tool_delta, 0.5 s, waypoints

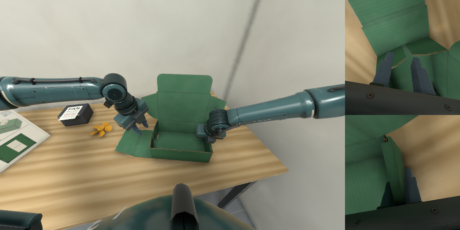R 160 450 359, 3 92 38, 100 1 -9, 9. L -125 349 329, 16 97 17, 55 -23 80, 30. Base. Head 4 40. Camera 473, 0 64 77, 100 0 0

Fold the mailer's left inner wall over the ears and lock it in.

R493503519499499500498 L561462493472486568470 B500500500
